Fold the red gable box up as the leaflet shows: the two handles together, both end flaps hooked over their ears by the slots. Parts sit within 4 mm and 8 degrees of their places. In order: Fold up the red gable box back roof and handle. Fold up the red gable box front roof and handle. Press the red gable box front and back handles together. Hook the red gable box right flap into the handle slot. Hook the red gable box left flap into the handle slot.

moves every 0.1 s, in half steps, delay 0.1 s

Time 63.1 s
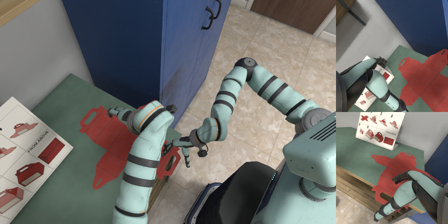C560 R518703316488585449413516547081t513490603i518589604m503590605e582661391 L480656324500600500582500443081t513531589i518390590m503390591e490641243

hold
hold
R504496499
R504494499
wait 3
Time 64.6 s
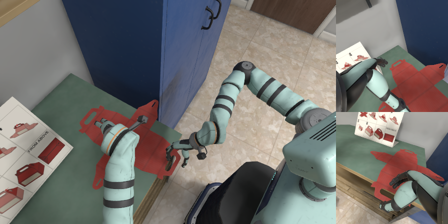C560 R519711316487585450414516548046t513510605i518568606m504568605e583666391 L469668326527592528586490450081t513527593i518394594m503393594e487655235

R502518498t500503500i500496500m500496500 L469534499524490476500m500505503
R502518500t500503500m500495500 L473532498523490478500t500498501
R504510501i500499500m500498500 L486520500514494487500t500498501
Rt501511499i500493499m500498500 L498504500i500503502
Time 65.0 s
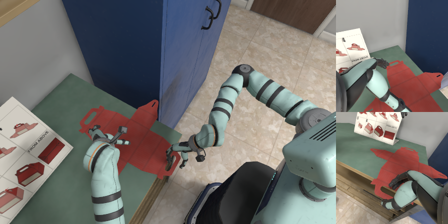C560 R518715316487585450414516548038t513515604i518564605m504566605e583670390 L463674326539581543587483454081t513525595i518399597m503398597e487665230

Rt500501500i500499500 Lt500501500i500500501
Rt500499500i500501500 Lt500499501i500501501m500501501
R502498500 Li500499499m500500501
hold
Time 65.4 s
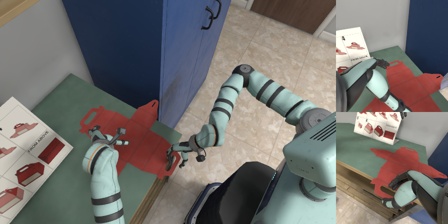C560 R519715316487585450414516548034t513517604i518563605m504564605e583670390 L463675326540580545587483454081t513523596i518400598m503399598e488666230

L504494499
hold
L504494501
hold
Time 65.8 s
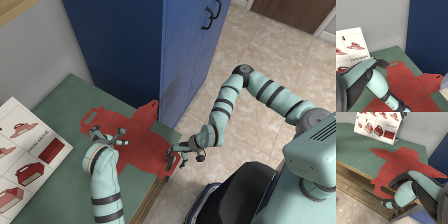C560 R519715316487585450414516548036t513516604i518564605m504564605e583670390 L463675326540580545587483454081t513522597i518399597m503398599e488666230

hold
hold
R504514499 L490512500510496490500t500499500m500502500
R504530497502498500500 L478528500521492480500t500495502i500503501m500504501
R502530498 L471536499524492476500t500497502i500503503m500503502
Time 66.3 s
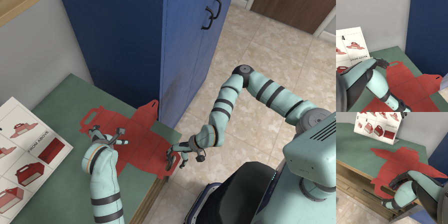C560 R519717316487585450414516548036t513516604i518564605m504564605e583671390 L462676326541577548587482455081t513522597i518399597m503398599e488667230

R502522498500500500500 L473534498523492478500t500493503i500504502m500503501
R504512499 L486520500514494487500t500485505i500509503m500505501
Lt500501500i500501501m500499500
Lt500498501i500504502m500501501
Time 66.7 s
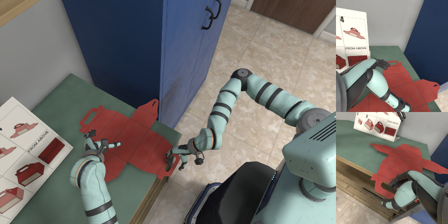C560 R519722316488586450413515548035t513516604i518564605m504563605e584675390 L456683327549562561586475456081t513514600i518405600m503403600e489675228

L502496502500500500500t500510497i500495499m500498501
Lt500505498i500498499
R506502499m499501501 L500500500502500498500t500503499i500499500m500501501
R523500490m498501501 L490514502510496490500
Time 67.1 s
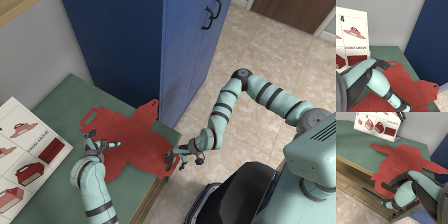C560 R519722316487586450413515548035t513516604i518564605m504563605e584675390 L456683327549562561586475456081t513518600i518403600m503402601e489676228

R541500479 L480528503519492481500t500497502i500503502m500503502
R557498468 L474536502523490478500t500495502m500502501
R567498464 L474538502525490478500t500498501i500503501m500502501
R563498467m500499500e495506493 L476538502524490476500t500495501i500503501m500502500
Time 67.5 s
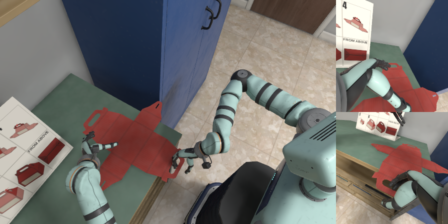C560 R526722311487586450414515548036t513516604i518564605m502565606e584677389 L452688328553548570585469457081t513516601i518405601m503405603e491682229

R550498473 L478536504521492478500t500491503i500506502m500504501
R528496485m501499499 L486522502512494488500t500499500i500499500m500501500
R511498496 Lt500495502i500503501m500502501
Lt500490502i500506502m500504501
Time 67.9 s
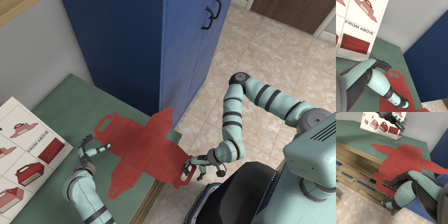C560 R536722306487586450414515548036t513516604i518564605m503564606e582678388 L447695329555529579582463456081t513509603i518410603m503408603e493690231

Lt500488502i500509502m500505501
Lt500504499i500498499m500499500
Lt500511497i500493498m500497500
L504496499502500500500
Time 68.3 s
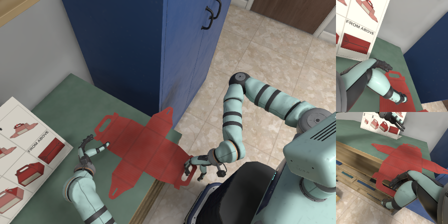C560 R537722306488586450414516548036t513516604i518564605m503564605e583678388 L447695329554529579582463457076t513501604i517415604m503411604e493690231

hold
R502496502 L502498502t500501501i500501501m500501501
R493486505 L493520505507498493500t500498501i500502501m500501500
R483474509 L484544511515496483500t500500501m500501501
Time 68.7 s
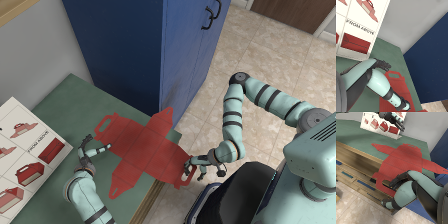C560 R537722306488586450414516548036t513516604i518564605m503563605e583678388 L447695329554528579582463456081t513513602i518408603m503408604e494690231

R474474515495498509500 L485552509514496485500t500499500
R468482518491494520500 L495552505507498495500
R472500517490494524500 L502550502
R480516514492496522500 L504546499500498500500
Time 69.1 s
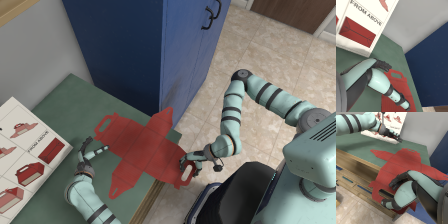C560 R531718309483583447412511545036t513516604i518564605m503563605e586677391 L443706331555516582579460454081t513512602i517410603m503409605e496696237

R491526508496496513500 L504526499
R500530502 L504506499
R502520500
hold
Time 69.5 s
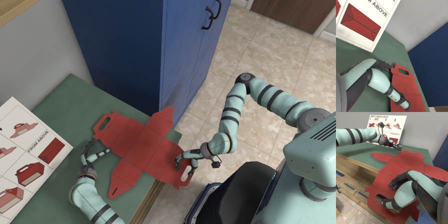C560 R527723311477579444410504542036t513516604i518564605m503563605e591685392 L444713331554515582580460455081t513512602i517410603m503409605e498699239

hold
hold
R502498500m500501501 L511496516500500498500
L520496535497500496500
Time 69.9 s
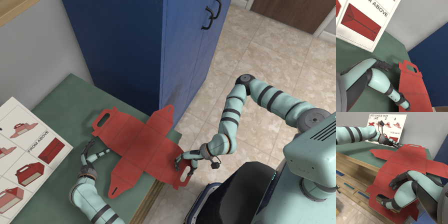C560 R527724311477579444410504543036t513516604i518564605m503563605e592686392 L444713331554516582580459455081t513512602i517410603m503409605e498699238

L525494540
R502494500 L524492536498500498500
R500476502 L516494522
R495460507498500502500t500502500i500498500m500497500e495470509
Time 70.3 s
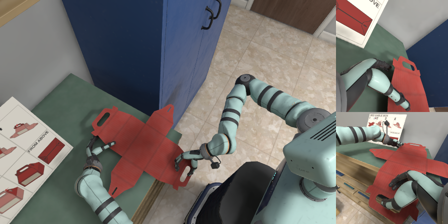C560 R527724311477579444410504543036t513516604i518564605m503564606e592686392 L448713338555516582579457456081t513512602i517410603m503409605e498699242

R478464528495502509500t500504500i500495500m500494499e514472520 L504496499
R460476553494502515500t500504500e533484527
R453484569493502517500t500504500i500495500m500494500e541492526
R451488571493502519500t500504500i500495500m500495500e540498522
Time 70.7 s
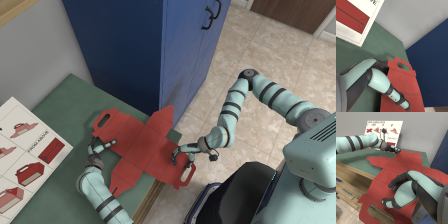C560 R522718317472576442410499543029t513518604i518560605m503559605e595681395 L449713339555516582579457456081t513512602i517410603m503409605e498699242

R451488571493502519500e535500516
R449488572493504519500t500504500e528504511
R449488570493504519500i500498500m500499500e521508507
R449490570493502519500t500501500i500499500e515510504
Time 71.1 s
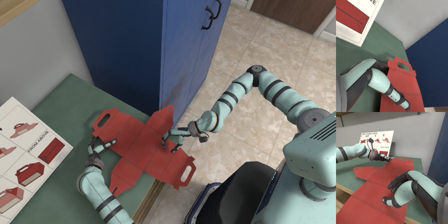C560 R512715331462570439411491545021t513522604i518555605m503555605e602680399 L449713339555516582579457456081t513512602i517410603m503409605e498699242

R451490569493502519500t500502500i500498500e510514500
R454492565493504519500t500501500i500501500e506518497
R472504539i500501500e501522494
R494520511i500501500e501528492
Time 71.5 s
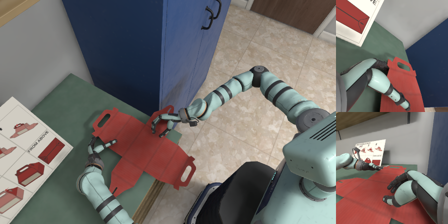C560 R499713348451559436414479547017t513524604i518554605m503554605e605682400 L449713339555516582579457456081t513512602i517410603m503409605e498699242

R502526500e500528490
R502528498e500526490
R502526498e500526490
R502526500m500501500e500524490
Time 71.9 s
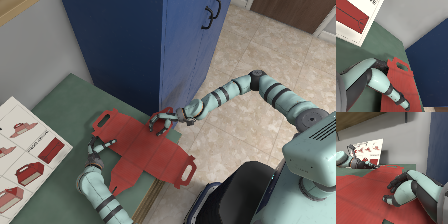C560 R498719350449558436415478548018t513524604i518555605m503554605e605687398 L449713339555516582579457456081t513512602i517410603m503409605e498699242

R502514500e499512494
R502510500500500500500t499499500e497506496
Rt498498500m499500501
hold
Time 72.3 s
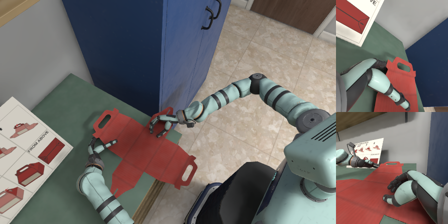C560 R498721350449558436415477548017t514526604i518555605m504555605e606690397 L449712339555516582579457456081t513512602i517409603m503409605e498699242

Rt497498500
Li501501501
Rt498502500i500498500 L506484497500500502500
Rt499506499i500495499m499499500 L515462491502500510500
Rt499507499 L524446486501502516500
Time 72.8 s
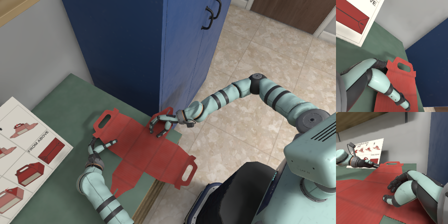C560 R498721350449557436415477547017t514525604i518555605m504555604e606690397 L449711339555516582579457456081t513512602i518409603m503409605e498699242

L532438482499504516500
R502508500t499495501i500504501m499500501 L543438478499506516500
Ri500504501 L554438473497506519500
Rm499500502 L563444467495506521500
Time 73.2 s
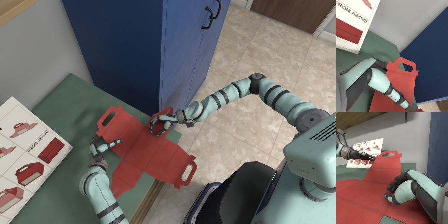C560 R498721350449557436415477547010t513530603i518551605m505555604e606691397 L456700335554523581583467454081t513512602i518410604m503409605e497697231

Rt499495501 L573452463495506521500e506488438
Rt498495501 L578466460495504521500i499500500
Rt498495501m498500502 L580480458496504523500
Rt498495501 L580496458498506523500
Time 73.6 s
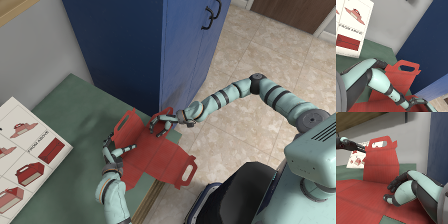C560 R498721350449557436415477547015t514526604i518554605m505554605e606690397 L471690327551535579586480454081t513512602i518410604m503409605e497694216

Rt498494501 L580510460500504524500
Rm498501501 L578524460504502526500e544536448
Rt497495500 L574536461504502526500e555550454
Rm498501501 L548536457506502525500e554538450
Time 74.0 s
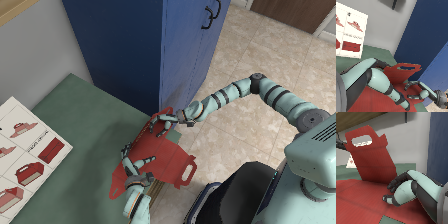C560 R498721350449557436415477547017t514525605i518554605m504554605e606690397 L488693317544544578588497452081t513512602i517410604m503409605e504697203

L503522447510504525500e545504440
Rm498501501 L485516446514508524500m500501500e532478438
Rt497496501 L499518460516516522500e519462446
L520522472516520520500e507456460
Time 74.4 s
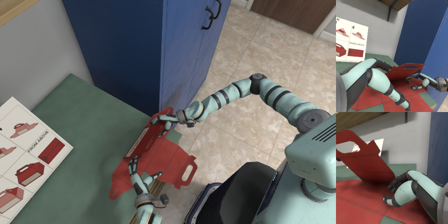C560 R498721350449557436415477547018t513524604i518554605m503554605e606690397 L492699306538545581585517450081t513512602i517410604m504409605e514700190

Rt497496501 L527526481514520520500e512478474
L530530487512520520500e535540494
Rt496496501 L534532488514524520500e564594516
L537542492513526516500e572606530
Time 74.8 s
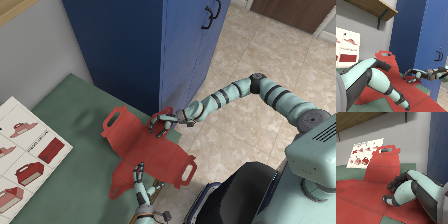C560 R498721350449557436415477547018t513524604i518554605m503554605e606690397 L497705301543543579573535441081t513512602i517410604m504409605e519698184

L536562500508524511500
L527556505505518505500
L513526504
L504506501
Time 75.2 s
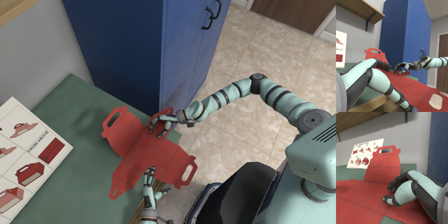C560 R498721350449557436415477547018t513524605i518554605m503555605e606690397 L505716300552541575559546434081t513512602i517410604m504409605e533717190

L500500502498500500500
hold
L500498500
Rt495495500
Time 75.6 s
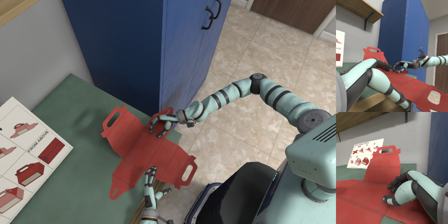C560 R498721350449557436415477547018t513524605i518554605m503555605e606690397 L505717300553541574559546433081t513512602i517410604m504409605e533717191

hold
Rm499501500 L498500500
hold
L498498500
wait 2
L510520523
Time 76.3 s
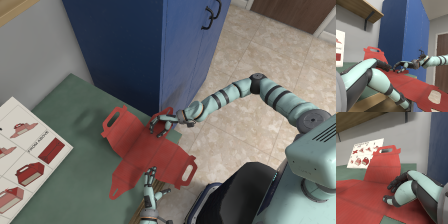C560 R498721350449557436415477547018t513524604i518554605m503555605e606690397 L505717300553541574559546433081t513512602i517410604m504409605e533717191

L521538541
Rt494495501 L523518543
Rm499500501 L520488535498498500500
L509462519498494500500
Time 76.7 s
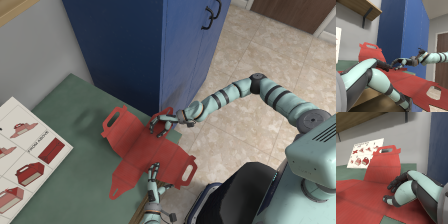C560 R498721350449557436415477547018t513524604i518554605m503555605e606690397 L509722307553541574559546433081t512512602i517410604m504409605e533721196

L499444504498488500500
L488436500498480498500t501499501
L480430503497476494500t501499500i501499499m500499499
Rt494494500 L471432511492476489500t501500499i501498499m500498499
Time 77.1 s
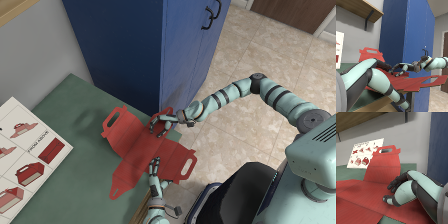C560 R498721350449557436415477547018t513524605i518554605m503555605e606690397 L509714309548543577563544436081t512513602i517410604m504409605e524711191

L458440515489472486500i500499499m500499499
Rt493494500 L444450518487470482500t501505496i500494497m500496498
L439456521486470480500i500494497m500497498
L433464522488470480500t501509495i500489494m500494497
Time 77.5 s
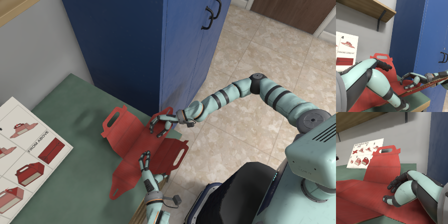C560 R498721350449557436415477547018t513524604i518554605m503555605e606690397 L499699312535545582580532449081t512513601i518411604m504407604e522714199

L429474522488470480500t502506497i500493496m500497498
L427484525488472480500t501509496i500492495m500494497
L425496527490472477500t503505498i500493496m500498499
L424508529490474477500t502507497i500492495m500495497
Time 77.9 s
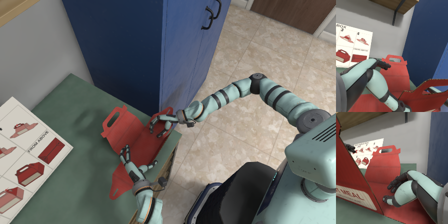C560 R498721350449557436415477547018t513524604i518554605m503555605e606690397 L484693317524547585592516465081t513521597i517405602m504402601e514714211

Rm500501501 L422520532490478475500i500493495
L425534535490486475500t501503498i501495496
Rt492495500 L433542536492496475500i501496496m500499499
L461530531493514485500t502499500i501497497
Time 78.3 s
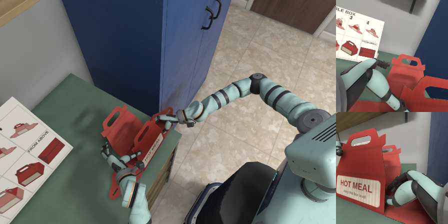C560 R498721350449557436415477547018t514524604i518554605m504555605e606690397 L467697324520549585598497479081t513528594i517400599m504397598e507711223

Rm499501501 L490512524495528495500t500496501i500502500m500502501
L507498515496530501500t500496501i500502499
Rt491495500 L514490510493526505500t500501500i500503500m500503502
L518488501483518509500t501500500i500508504m500501500
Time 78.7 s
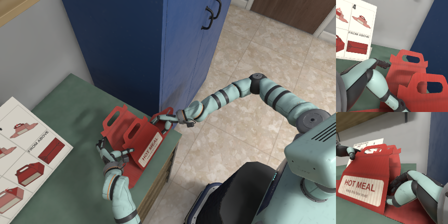C560 R498721350449557436415477548018t514524604i518554605m504555605e606690397 L463701330537551578592489463081t512527593i518402600m504399598e502706227

L525486492478510512500t501497502i500511505m500501500
Rt490495500 L528482487478506514500i500511505m500501500
Rm499501501 L528482487478506514500t500496502
L529482489476506514500t500495503i500504502m500503502
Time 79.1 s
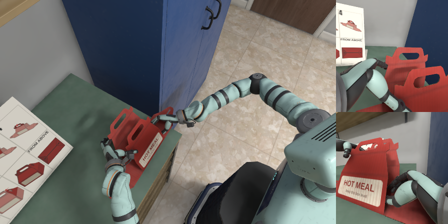C560 R498721350449557436415477548018t514524604i518554605m504555605e606690397 L468699328539564567589492456081t513524595i517413605m504400599e499700225

L529484489476506514500t500495503i500503501m500504502e484472503
Rm499501501 L529482489478508514500t500494503i500504501m500505502
L529482489478508514500t500493503i500506501m500505502
L523484492480506512500t500494502m500504502
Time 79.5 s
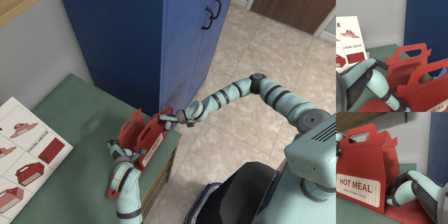C560 R498721350449557436415477548018t514524604i518554605m504555605e606690397 L473696325534576555588494454081t513519598i517418606m504403601e495693225

Rt489494500 L520488499483506507500t500495502i500504500m500504502
L517490503485506505500t500495502i500503499m500504502
L515490508486506502500t500498501i500501499m500502502
L519492517488506500500t500498501i500502499m500502501
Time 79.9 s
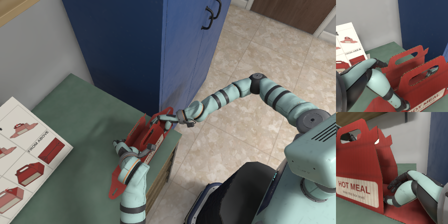C560 R498721350449557436415477548018t513524604i518554605m503555605e606690397 L478694323530586542587494451081t513512601i517424607m504408603e492687226

L524492532489506496500t500496501i500503499m500503501
L531494553495508493500t500495502i500504500m500504501
L540498568500508488500t500494502i500504500m500505502
Rm499500501 L543500574500508486500t500494502i500505500m500505501
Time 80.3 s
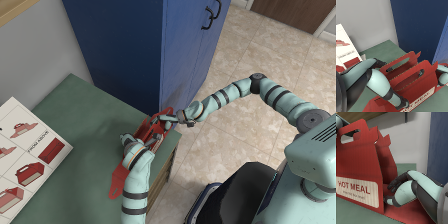C560 R498721350449557436415477548018t513524604i518554605m503555605e606690397 L483692328532589533584489447077t512509602i517427606m504412604e491683235

L538498571500508488500t500495502e510504571
L523498543t500490503i500510499m500509500
L508498513502502498500t500490503
Lm500507500
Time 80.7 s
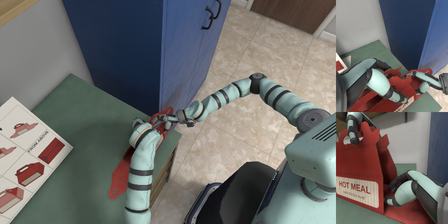C560 R498721350449557436415477547018t513524605i518554605m503555605e606690397 L492692343542585530579481442063t513502605i517433606m504418606e492683249

Lt500494500i501497500m500504499
Rm499501500
R500512500499500496500t489492499i500503500m499504500 Lt500498499m500502499
R500512500499500494500t489491499 Lt500499499i500498500
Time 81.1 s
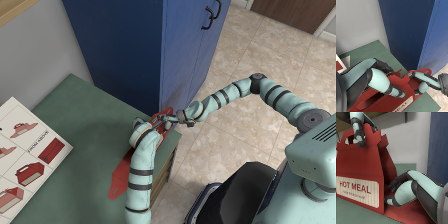C560 R498721350449557436415477548018t513524604i518554605m503555605e606690397 L492692343543585530579481442049t513492607i518435605m504426605e492683249

R498510502499502494500t489488499i500505500m499507500 L500500498506500497500t500499499m500502500
R498510502499502494500t490487500i500504500m500508501 L500504498516498489500t500498499
R498510502499500492500t490484500i500505500m500510501 L498506498524498484500t500499499i500499500m500502500
R500510502499500492500t490483499i500504500m500510501 L497506496526500483500t500502499i500510499m500502500
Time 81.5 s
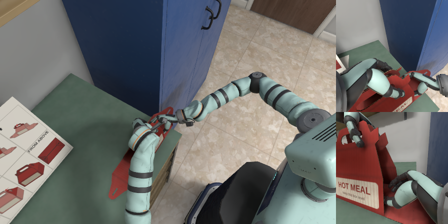C560 R497721350450557435415481548024t513522604i518559605m503558604e605688397 L492693343546582535579481441047t513491606i518433605m504428605e493686247

R500508500499500494500t489481499i500504500m499510501 L499506496528500483500i500511499m500503500
R500508500497500494500t489479499i500504500m499510501 L501506496528498483500
R502508500499500494500t489479499 L499506496528498483500i500505500m500503500
Rt489480499m499505501 L497512496528500483500t500501500
